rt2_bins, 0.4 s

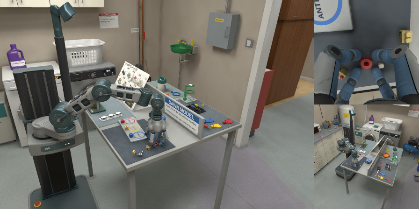R 423 544 901, 0 0 -100, 80 60 0, 36, tips 0 -27 157, 28 0 157, 0 28 157, -28 0 157. Base. Camera 1362 16 1667, -78 44 -44, 48 88 3

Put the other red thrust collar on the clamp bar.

0 128 128 128 128 128 128 213 128 133 127 125 128 128 128 125 128 131 128 128 128 128 128
